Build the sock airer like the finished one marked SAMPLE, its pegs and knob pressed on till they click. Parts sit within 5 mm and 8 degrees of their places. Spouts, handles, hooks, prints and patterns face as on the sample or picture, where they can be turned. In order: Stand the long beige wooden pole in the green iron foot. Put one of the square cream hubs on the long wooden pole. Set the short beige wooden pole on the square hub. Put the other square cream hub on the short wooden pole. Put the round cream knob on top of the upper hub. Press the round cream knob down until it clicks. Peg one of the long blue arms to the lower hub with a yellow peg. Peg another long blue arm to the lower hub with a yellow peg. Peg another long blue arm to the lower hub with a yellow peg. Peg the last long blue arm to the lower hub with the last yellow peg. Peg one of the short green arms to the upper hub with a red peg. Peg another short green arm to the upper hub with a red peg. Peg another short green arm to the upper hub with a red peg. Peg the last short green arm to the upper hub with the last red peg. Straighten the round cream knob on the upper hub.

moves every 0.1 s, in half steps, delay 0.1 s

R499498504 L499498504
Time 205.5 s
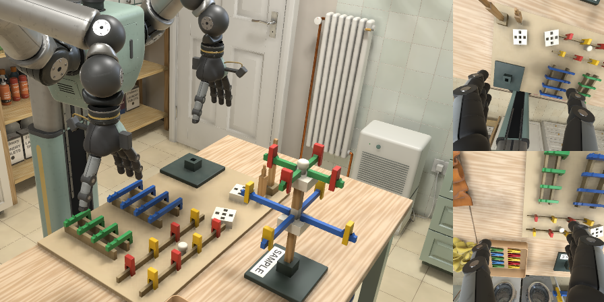C527 R448634466500600499542501591126t500425645i523574647m500574647r477574647e379547498 L494627559500600500457500410126t500576645i523426647m500426647r477426647e487543635

B499503494
B497511479
B496520462
B495526452
B495525454
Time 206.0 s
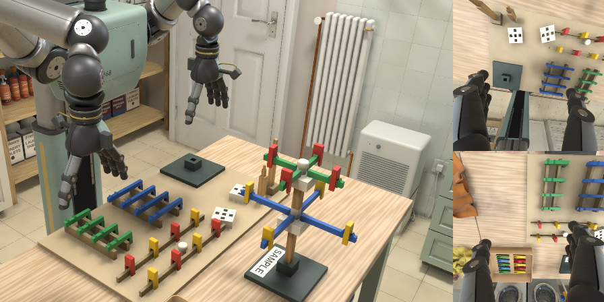C527 R436635468500600500549500587126t500425645i523574647m500574647r477574647e372547503 L490627556500600500450500413126t500576645i523426647m500426647r477426647e489543634

B496519464
B498508483
hold
R498504492
hold
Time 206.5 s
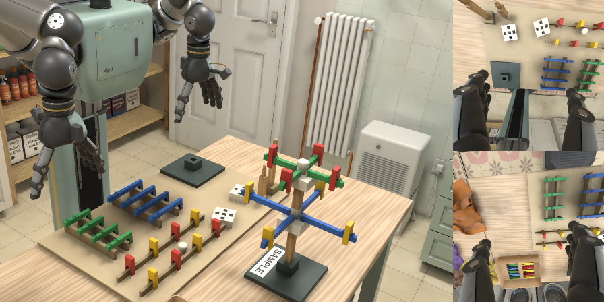C527 R424635471500600500557500582126t500425645i523574647m500574647r477574647e362547513 L486627555500600500443500418126t500576645i523426647m500426647r477426647e490543631

L497496508
hold
hold
hold
hold
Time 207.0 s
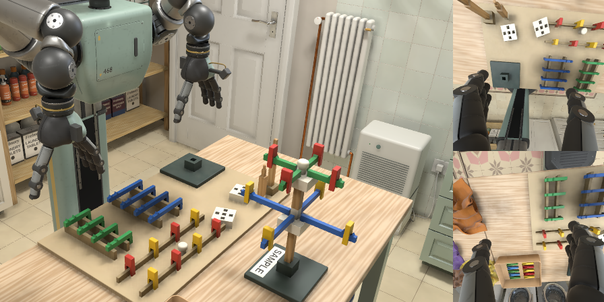C527 R424634472500600499557501582126t500425645i523574647m500574647r477574647e362547514 L486627556500600500443500418126t500576645i523426647m500426647r477426647e490543632

hold
hold
R498488506e506492499 L498490506e499494497
R499474504e506478499 L499476504e498480496
R499460504e507466497 L499462504e498466496
